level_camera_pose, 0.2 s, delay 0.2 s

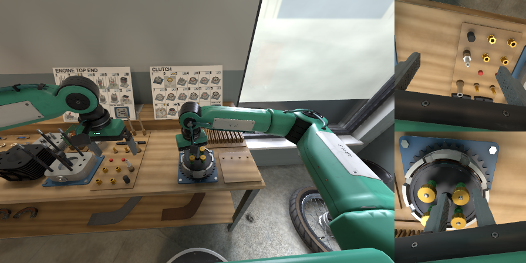R -21 448 358, 0 100 0, -95 0 -30, 34. L -275 346 295, 0 100 1, -100 0 -5, 110. Base. Camera 547, 0 65 76, 100 0 0
R495612339500600500405500470034 L431586324500600501400500495110 B500500500

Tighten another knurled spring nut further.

R495614339500600500460500408034
